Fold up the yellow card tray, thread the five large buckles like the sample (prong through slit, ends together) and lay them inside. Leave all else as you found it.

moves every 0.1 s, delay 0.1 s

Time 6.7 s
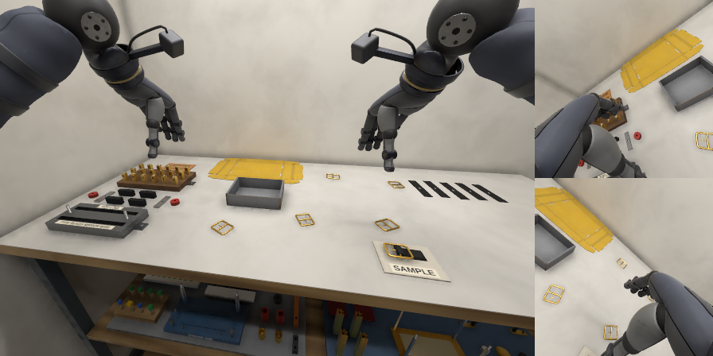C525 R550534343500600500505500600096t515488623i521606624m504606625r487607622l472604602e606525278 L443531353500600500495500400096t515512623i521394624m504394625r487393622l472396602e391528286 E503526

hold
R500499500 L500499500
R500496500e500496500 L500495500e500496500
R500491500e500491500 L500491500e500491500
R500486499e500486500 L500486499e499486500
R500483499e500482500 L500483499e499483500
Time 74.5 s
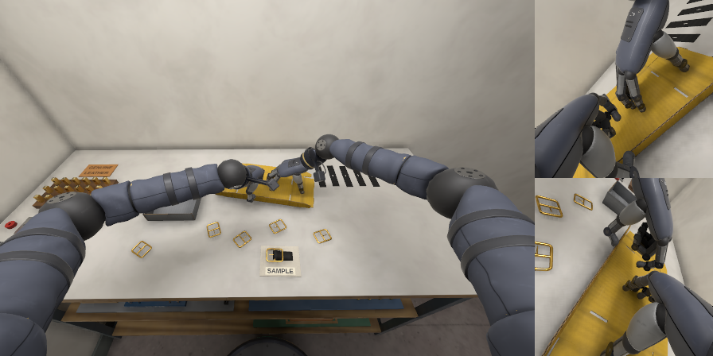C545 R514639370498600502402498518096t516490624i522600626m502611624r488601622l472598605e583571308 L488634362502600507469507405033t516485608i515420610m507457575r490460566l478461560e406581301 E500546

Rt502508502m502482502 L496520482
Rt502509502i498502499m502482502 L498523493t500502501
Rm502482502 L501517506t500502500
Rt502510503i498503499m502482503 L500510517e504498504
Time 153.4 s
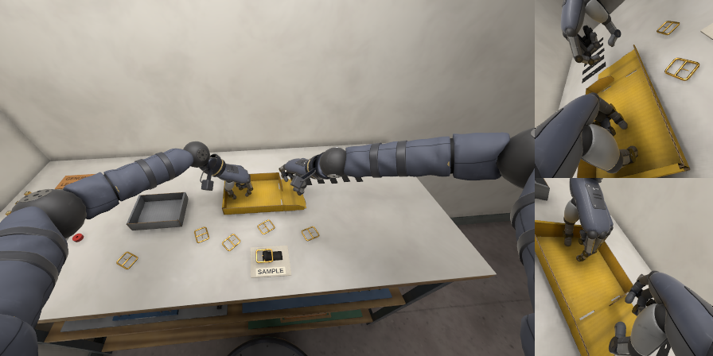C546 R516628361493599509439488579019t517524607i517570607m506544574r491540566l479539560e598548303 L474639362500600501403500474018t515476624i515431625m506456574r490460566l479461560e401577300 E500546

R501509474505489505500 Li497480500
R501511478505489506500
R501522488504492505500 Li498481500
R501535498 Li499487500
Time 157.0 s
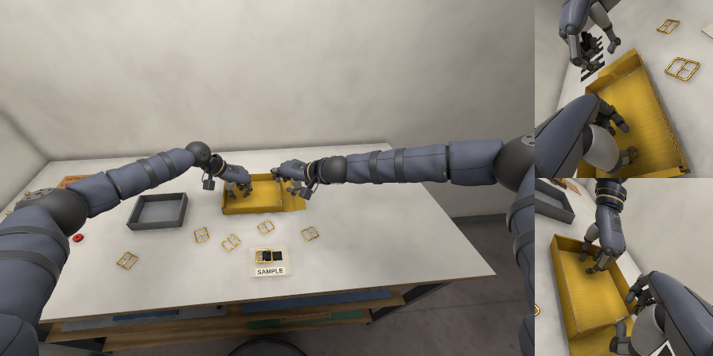C546 R509628362480596517427474563019t517523606i517571608m506544574r491540566l479539560e596549304 L474640362498600500403499474014t514476624i516439624m506456574r490460566l479461560e401577300 E500546

R509500510499485497500t500498500e465457510 Li499493502
R512502509498485497500e476477506 Li499492502
R513506507497484496500e488494503 Lt499491499i498491502
R515508507497483496500e494504503 Li498490502
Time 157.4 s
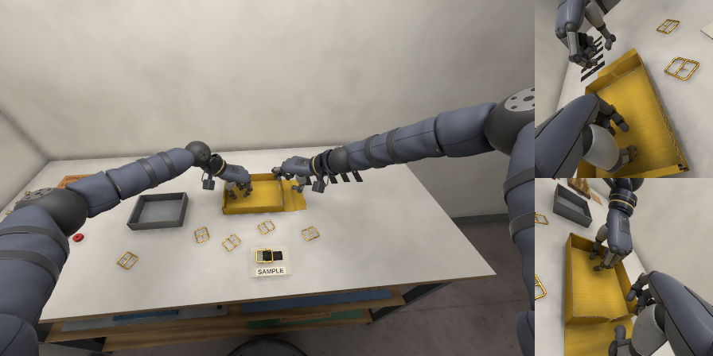C546 R513628363480597511414477546025t516519606i516574608m506544574r491540566l479539560e584534308 L474640362499600500403499474013t514474624i516437624m506456574r490460566l479461560e402577300 E500546

R514511507497483496500e494509504 Lt499492499i498489502
R514512507498483496500e493511505 L500524500t499493499i497487502
R513513507498482496500e493515505 Li497486502
R513515507499482496500e494519505 Li497485502
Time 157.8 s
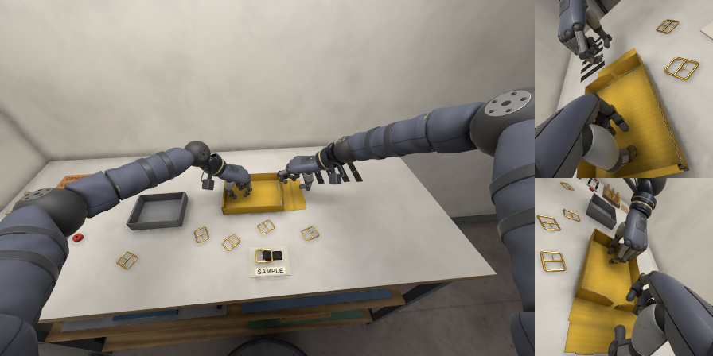C546 R519631364485599504404484523025t516520606i516574608m506544574r491540566l479539560e581537309 L474639362498600500403499474013t514474624i516437624m506456574r490460566l479461560e401577300 E500546

R512520507499482496500e493525505 Lt500494499i497483502
R510525507499482496500e489529505 Lt500495499i497482501
R507526506499486497500e489529505 Li497481501
R501522504499493499500e493522502 Lt501496500i497481502e503511498
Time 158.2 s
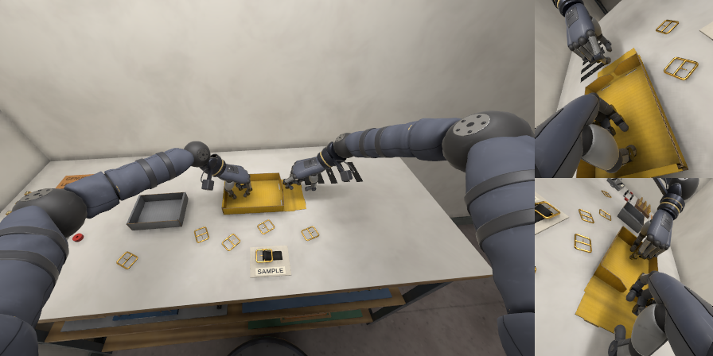C545 R524638365490600500401490496025t516520606i516574608m506544574r491540566l479539560e578548312 L473640362499600501403499474013t514474624i516435624m506456574r490460566l479461560e401577300 E500546

R498516504e498514501 Lt500496500i497483502e503512497
R498511504e500508499 Lt500497500i497483502
R498507504e501506500
R496505504e499504501 Lt500498500i498483502
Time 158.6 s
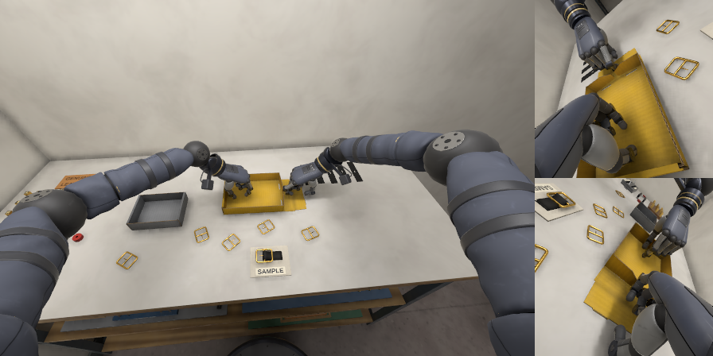C546 R524644365491600499401491490025t516520606i516574608m506544574r491540566l479539560e576555312 L473639362499600501403499474015t515474624i515432624m506456574r490460566l479461560e401577300 E500546

R494504504e499503500 Li498482502
R495503504e501504500
R495502503e501502500 Lt500498501
R495499503e501498500 Lt500499501i498481502
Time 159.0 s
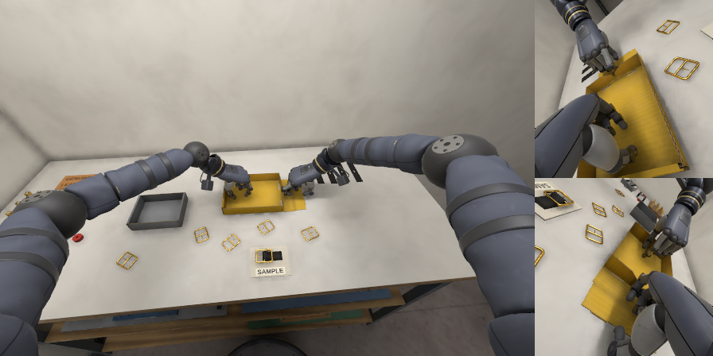C546 R523644365492600499401492490026t517518607i516574608m506544574r491540566l479539560e576556312 L473640362500600501403500474016t515475624i515432625m506456574r490460566l479461560e401578300 E500546

R494495503t499502499e503496499 Li498480502
R493493503499499500500t499503499e503498499 Lt499498500
R491493503t499504498 Lt499498500
R488494502t499505498 L499525499
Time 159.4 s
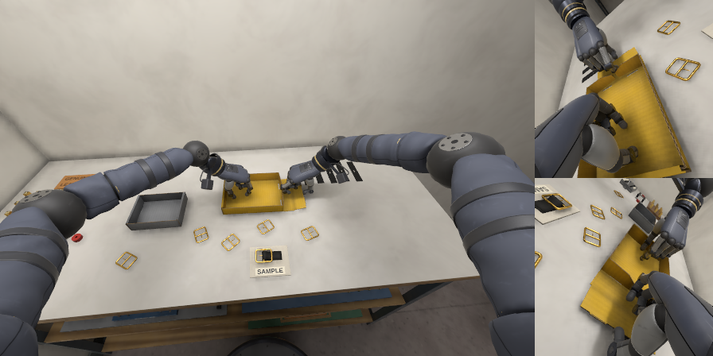C546 R522641365492600499401492490027t517517608i516574608m506544574r491540566l479539560e577555312 L473639362500600501403500474018t515476625i515430626m506456574r490460566l479461560e400578300 E500546

R485495502e499498500
R483497502t499506497
R483501502 L499525499
Rt499506498 Li498483501
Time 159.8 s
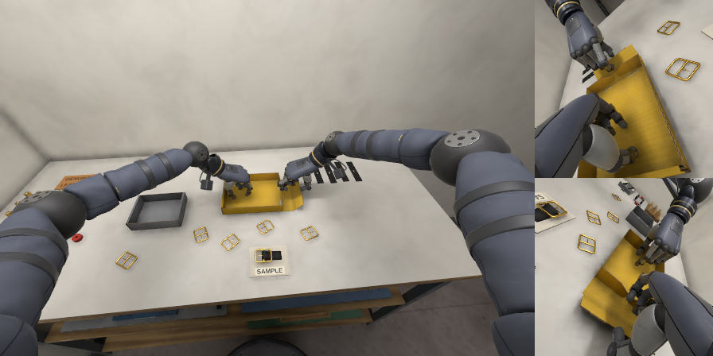C545 R519637365492600500401492490027t518517607i516574608m506544574r491540566l479539560e577554312 L473639363500600501403501474019t515476625i515430626m506456574r490460566l479461560e400578300 E500546

hold
Rt499501500
Rt499499501 L501525500i498485500
Rt500498502 Lt500501500
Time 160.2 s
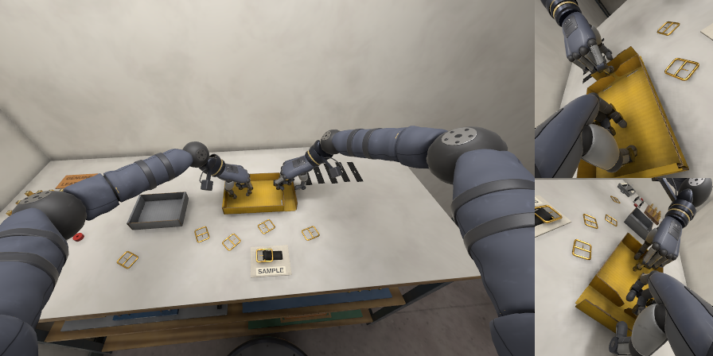C545 R516636365492600499401492490020t517524604i516574608m506544574r491540566l479539560e577553313 L474639363501600502403501474018t515474624i514428626m506456574r490460566l479461560e401578300 E500546

R501508504t499496503 Li499486500
R502505504t499495503
R502502504t499495503e506503498 Li499487501e504508499
R502499505t499496503e507503497 Lt501500501
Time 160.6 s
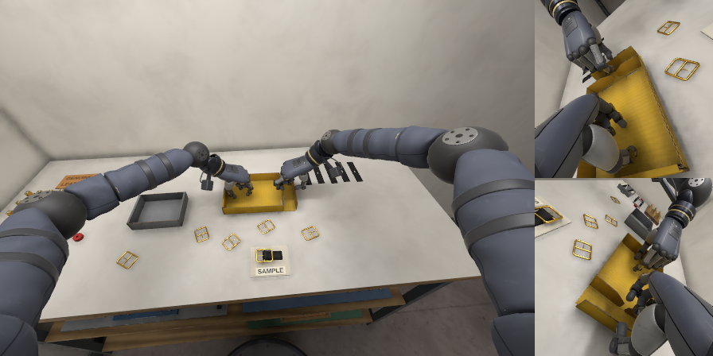C545 R516636365492600499401492490022t516522605i516574608m506544574r491540566l479539560e577553312 L474639363501600501403501474018t515475624i515428625m506456574r490460566l479461560e401578300 E500546

R502498505t499497502e505501498 Le503505500
R501499505t500499500
Rt501501499 Li498487501
Lt500500501
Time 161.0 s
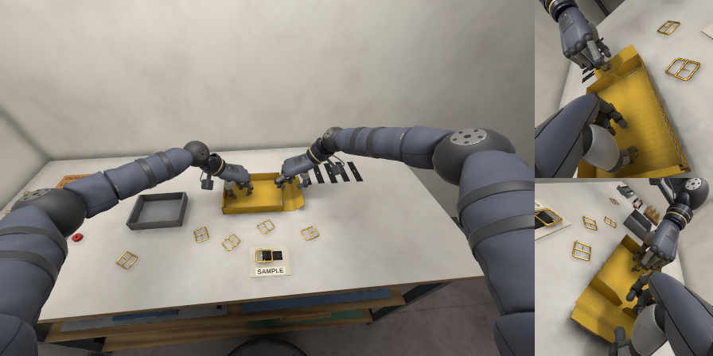C546 R517634365492600499401492490026t515518607i516574608m506544574r491540566l479539560e579553311 L474639362500600501403500474019t515476624i515429625m506456574r490460566l479461560e401577300 E500546

Li498488501
R501503504
Lt500501500
Rt500500502i499501503
Rt501495509i498508511 Li498488501
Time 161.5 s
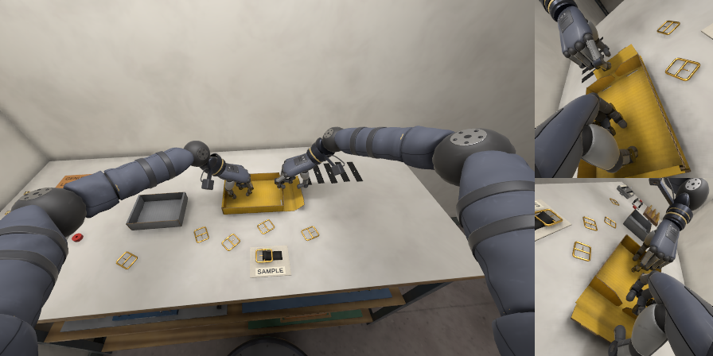C546 R517634365492600499401492490025t516519607i516574608m506544574r491540566l479539560e579553311 L474639362500600501403500474019t515476625i515429625m506456574r490460566l479461560e401577300 E500546

Rt503484516i498520516
Rt498474514i500526512 Li499488502
Rt499476507i501520504
Rt498485500
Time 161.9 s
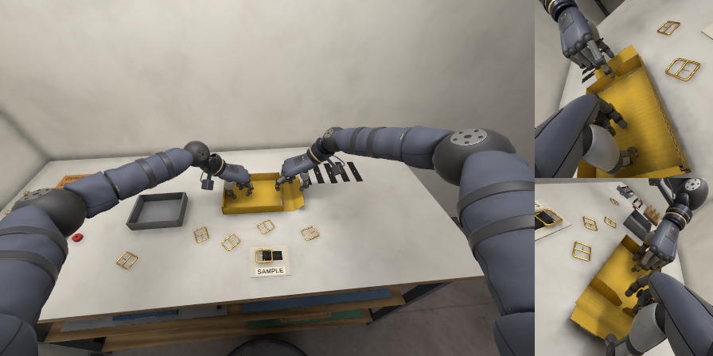C546 R517634365492600499401492490052t518503623i514596625m506544574r491540566l479539560e579553311 L474639362500600501403501474019t515477624i515430625m506456574r490460566l479461560e401577300 E500546

Rt499494499 Lt500499500i499488501
hold
Ri500501500 Lt500498501
R500506504500501500500t500509501i500495501 Lt500498501
R501512505500503499500
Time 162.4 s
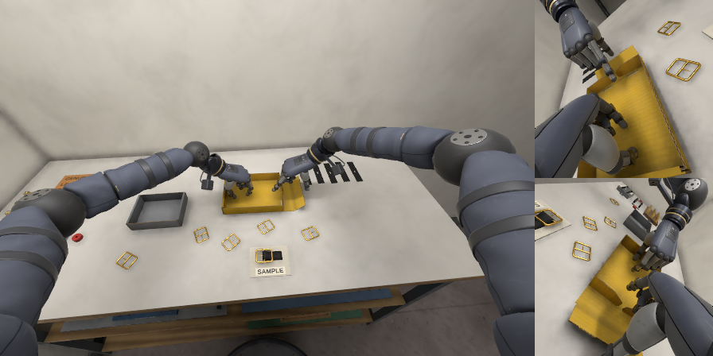C546 R517634365492600499401492490071t515488623i515605624m506544574r491540566l479539560e579553311 L474639362501600501403501474019t515477624i515430625m506456574r490460566l479461560e401577300 E500546

R502516505500504499500i500495501 L499524499
R503513505t500502500 Li498489501
R504508504
R503504504499500501500
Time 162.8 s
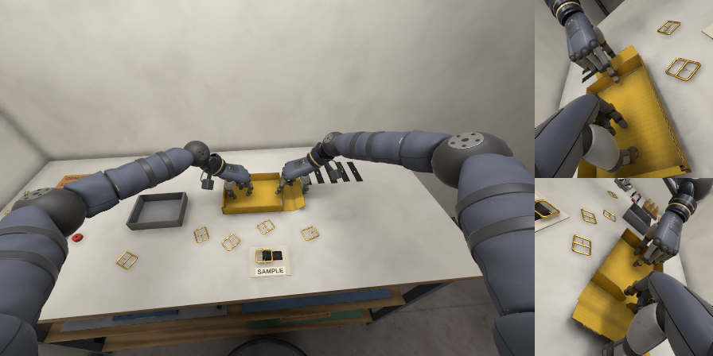C546 R518638365493600500400493494057t515497624i515594627m506544574r491540566l479539560e579555311 L474639362500600501403500474019t515476625i515429625m506456574r490460566l479461560e401577300 E500546

R501503504499500502500i500504498
R499503504499500502500i500504498
R495503504499500503500t500502500i500507498
R489503503499500504500t500512501i500497500m500500498r500500499l500500498
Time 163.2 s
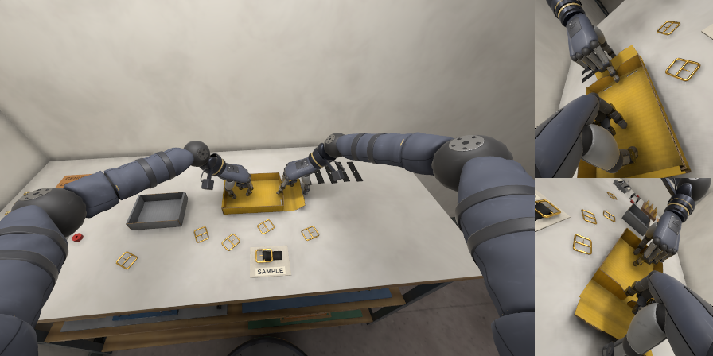C546 R518638365491600500401491494056t515497624i515593627m506544574r491540566l479539560e580556311 L474639362500600501403500474019t515476625i515430625m506456574r490460566l479461560e401577300 E500546

R486502503500500504500t499500500i500503498m500499500r499500500l500500499 Li499490501
R485499503500500506500t500498500i500504498
R487496503499500508500i500507498m500500501l500500501
R492490504498500510500t500499500i500506498
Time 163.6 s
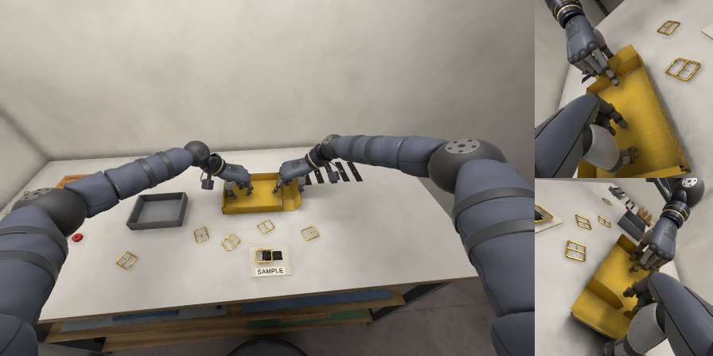C546 R513637365484599500402484494054t515498624i515591628m506543574r490540566l478539559e579558311 L474639362500600501403500474019t515476625i515430625m506456574r490460566l479461560e401577300 E500546

R495486504499500511500i500505498 Lt500498500
R495484503499500511500i500505498 Li498490501
R493485503499500511500t500512501i500499500m500500499r500500499l501500499
R490487504498500511500t501525501i500487501m500500497r500500497l501500497
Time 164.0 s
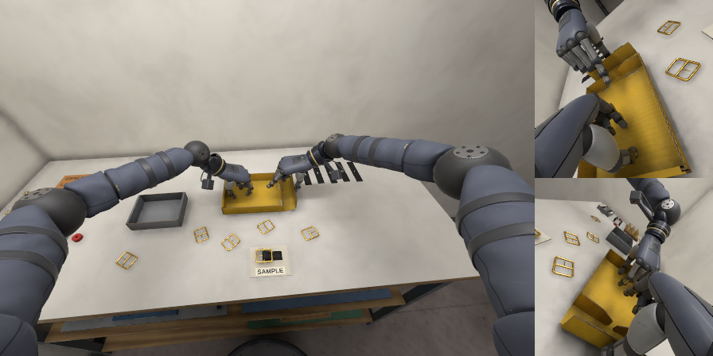C546 R509630365469595499405469494058t515495624i515593627m506544574r490540566l478539560e582560310 L474639362500600501403500474019t515477625i515430625m506456574r490460566l479461560e401577300 E500546

R489491503498500510500t501529500i500482501
R489494503499500508500t501515500i500495500m500500497r500500497l501500497
R495500504t500482499i499519497m500500503r500500502l500500502
R508508505500500496500t499473498i499522497m500500503r500500502l500500502
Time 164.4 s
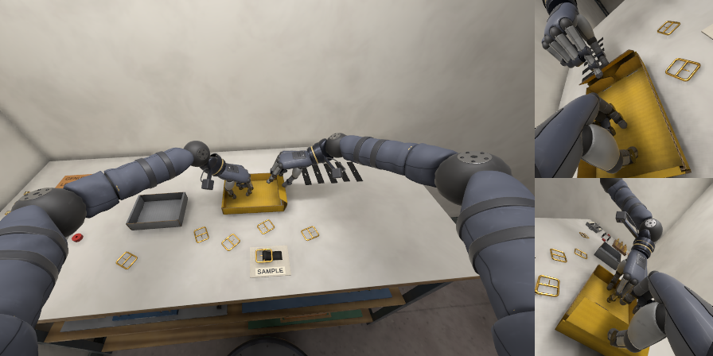C546 R505624364456590498411456495024t516519625i516573629m506544571r490540563l479539557e584563309 L474639362500600501403500474019t515477625i515430625m506456574r490460566l479461560e401577300 E500546

R519515505500500488500t499474497i499519497
R525520506500500485500t500485497i500512497r500500501l500500501 Lt500498500i499491502
R522518506500500487500t500498500
R513511505500500492500t500506501i500503498
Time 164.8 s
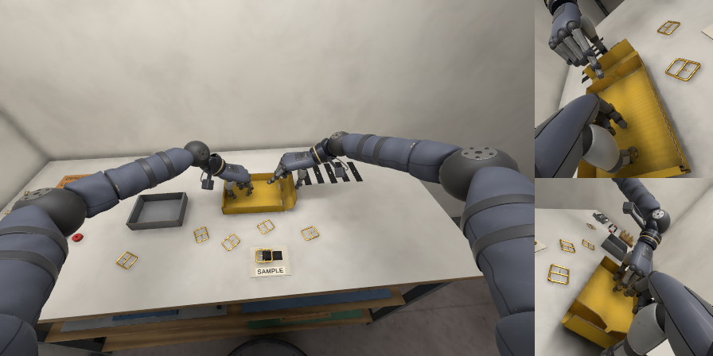C546 R511628365468595498406468494064t515490623i515593627m506544574r490540565l478539559e584560309 L474639362500600501403500474019t515477624i515430625m506456574r490460566l479461560e401577300 E500546

Rt500509502i500502499 Li499490501
Ri500502498
Ri500503498 Lt500497499
hold
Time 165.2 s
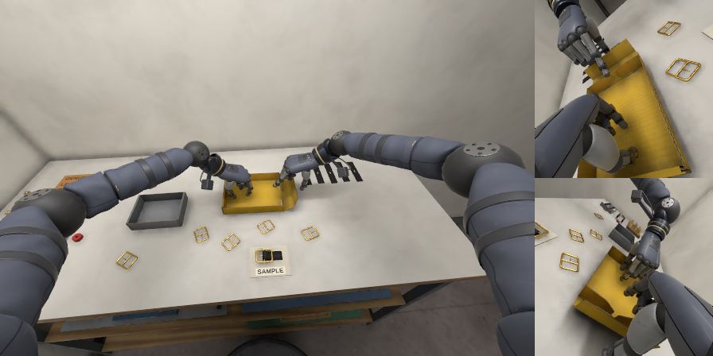C546 R515630365474597499404474494057t515497624i515594627m506544574r490540566l478539559e584558309 L474639362501600501403501474019t515477624i515430626m506456574r490460566l479461560e401577300 E500546

R502504504t500506500i500499499
R507506504499500498500t500511500i500490500 Lt500496500i499490501
R512508505499500496500t500511500i500488500
R512508505500500497500t500511500i500488500
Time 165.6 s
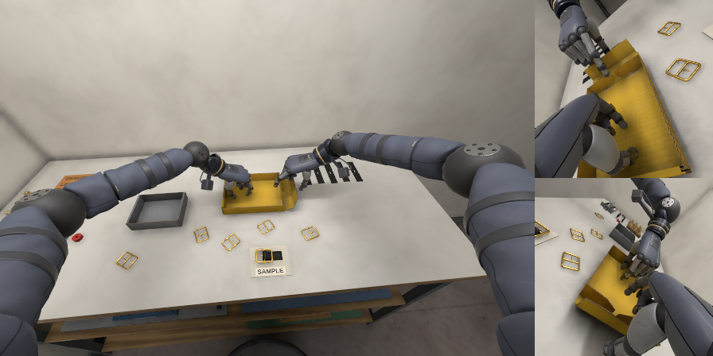C546 R516631365476597499403476494049t515503625i515591625m506544574r490540566l478539559e585558309 L474639362501600501403502474019t515477624i515430626m506456574r490460566l479461560e400577300 E500546

R510508504500500498500t500510500i500488500 L499525499
R507509504t500510500i500488500 Lt500496500
R506509505t500509500i500488500 Lt499496500
R504509505t500509500i500488500 Lt499495500
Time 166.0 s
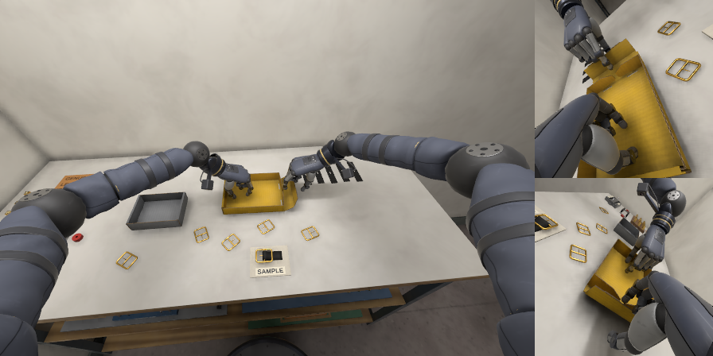C546 R521633365479598499402479494028t515516625i515575625m506544574r490540566l478539559e585558309 L474639363501600501403501474019t515477624i515430625m506456574r490460566l479461560e401577300 E500546

R504508505t500510500i500495500
R502509504500500499500t500510500i500494500
R501509504500500497500t501504499i501493499
R500509504499500495500t501513496i502482495m500500498r500501498l501500498
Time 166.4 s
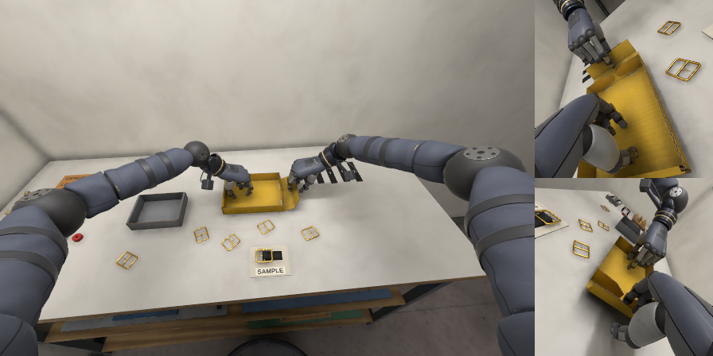C546 R522636365479598499402479494011t515528625i515565626m506543574r490540566l478539559e585560309 L474639363500600501403501474019t515477624i515430625m506456574r490460566l479461560e401577300 E500546

R499508504499500493500t502523491i504474489m500500497r500500497
R499508504500500493500i504478491m500500497r500500497l501501497
R499507504500500493500t501508498i501489496m500500497r500500497 Li498492501
R498507503500500492500t500501500i498495498m500500497r500500497l501500498
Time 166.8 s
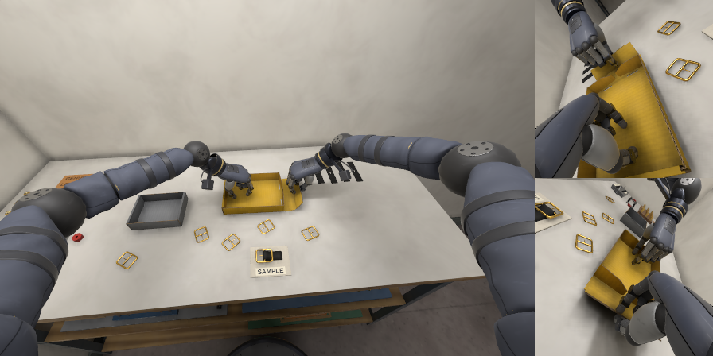C546 R522638366488599500401488494000t516539621i520553623m506544571r490540563l479539557e583558310 L474639362500600501403501474019t515476624i515429625m506456574r490460566l479461560e401577300 E500546

R497506503500500490500t500499500i499497499m500500497r500500497l500500498
R495505504500500488500t500497501i499500500m500500497l500500498 Li499492501
R493504504500500486500t500496501i499502501m500500497r500501497l500500498e483487506
R491504504500500485500t500498501r500501499l500501499e480489505
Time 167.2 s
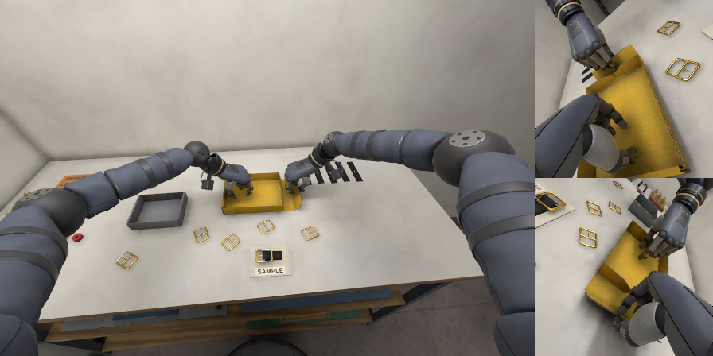C546 R521639365502600500400502494000t516535623i517552623m506544567r490540560l479540554e578553312 L474639362500600501403500474019t515477624i515430625m506456574r490460566l479461560e401577300 E500546

R490503503500500484500m500500501r500502500l500501500e477491506
R489503503500500484500t499500500i500503501m500500502r500501502l500500502e475492505 Li499492501
R488503504501500485500m500500503r500500503e473493505
R488503504501500486500t499500500m500500503r500499503l501499503e475497504 Lt500495500
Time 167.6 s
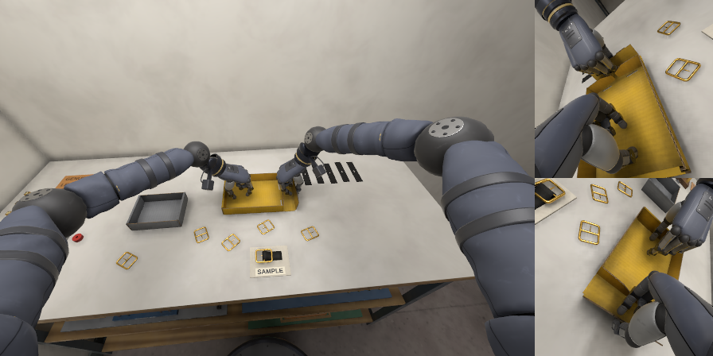C546 R518639365525597501403525494002t515531624i517554624m506544567r490542559l478541554e568549314 L474639363500600501403500474019t515477624i515430625m506456574r490460566l479461560e401577300 E500546

R489503504500500489500t500501500i499503501m500500503r500499503e480501502
R492504504500500494500m500500503e488504502 L498525499
R495505504r500500502l500500501 Li499493501
Rm500500502l500500501
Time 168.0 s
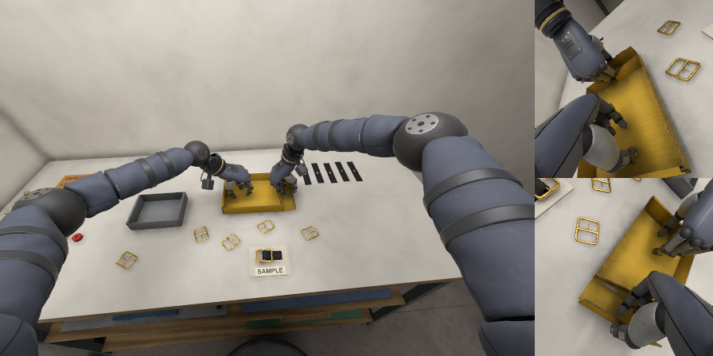C546 R515639365541591503409541495007t515526625i517553624m506544571r490540563l479540557e561549315 L474639363500600501403500474019t515476625i515429625m506456574r490460566l479461560e401577300 E500546

Ri499504502l500500501
hold
Rr500500501l500500501 Li500494501
L499525499
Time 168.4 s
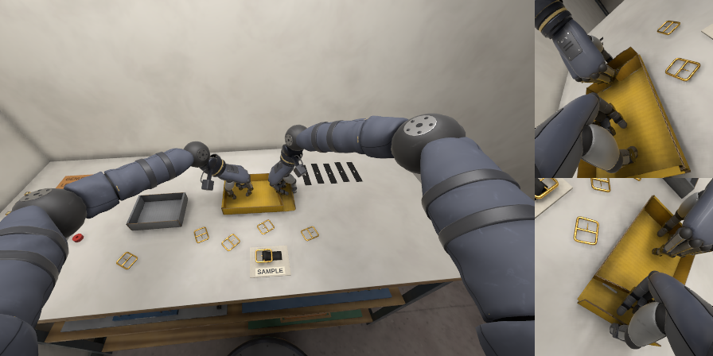C545 R515639365541591503409541495007t516526625i517552624m506544573r490541564l479540558e560549315 L474640363500600501403500474019t515476625i515429625m506456574r490460566l479461560e400577300 E500546

R499504504
R503499504498500506500t499504499i499506501m500500501
R508492504498500512500t500503499i499510501e533507496 Lt500496499
R511484504498500516500t500502500i499511501m500500501r500500501l500500501 Li499495501
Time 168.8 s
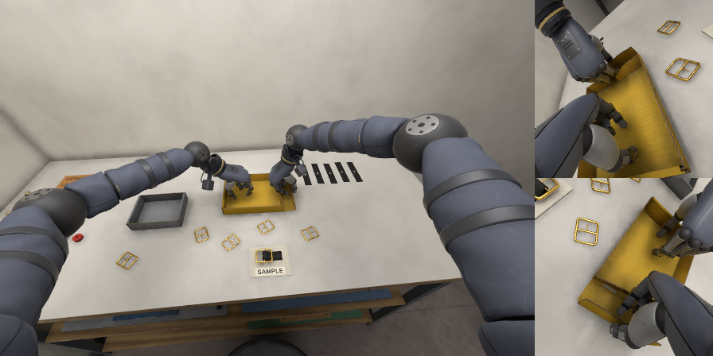C546 R515638365538592503408538495008t516526625i516554625m506544573r490541565l478539559e563549315 L474640362500600501403500474019t515476625i515429625m506456574r490460566l479461560e401577300 E500546

R510479504498499518500t499500500i499508501
R511476505498499519500i499505500
R516477505498500519500 Lt501495500
R518486505499501516500
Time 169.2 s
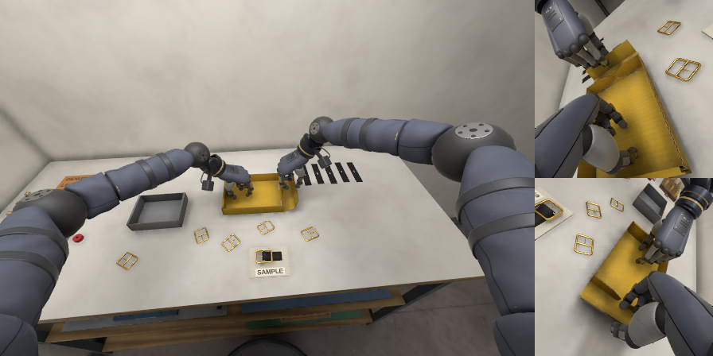C546 R519629365514599501401514494012t515527625i515565626m506544574r490541566l478539560e579551311 L474640362500600501403501474019t515477624i515430625m506456574r490460566l479461560e401577300 E500546

R518498505499500513500 Lt501495500
R516505505498500511500
R515507506498500511500 Li500495501
R514512505498500513500
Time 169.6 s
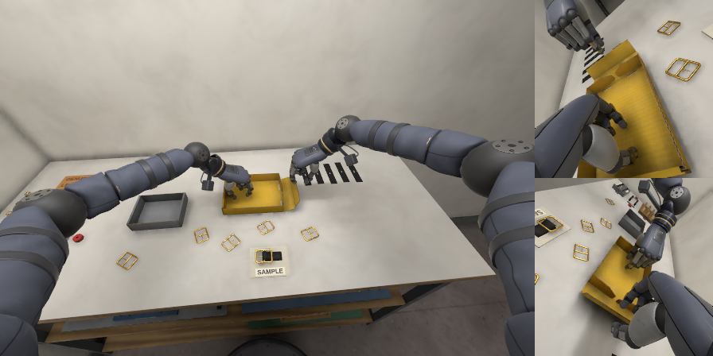C546 R525625365492600500400492494013t515527625i515566625m507544574r490541566l478539560e590556307 L474640362500600501403500474019t515477624i515430625m506456574r490460566l479461560e401577300 E500546

R514519505498500516500 Lt501494500
R508523505498500517500
R498522504499500518500
R489517503499500518500
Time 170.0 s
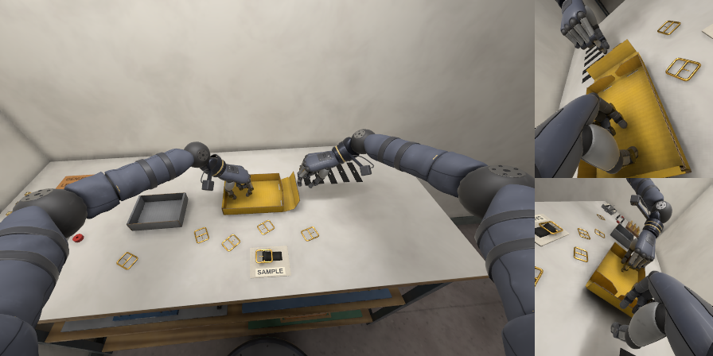C546 R530631366470595498405470494013t515527625i515566625m507544574r490541566l478539560e593568304 L474640362500600501403500474019t515477624i515430625m506456574r490460566l479461560e401577300 E500546

R485512503498500517500
R482507503499500514500
R482504503499500511500 Li499496502
R483501503499500509500
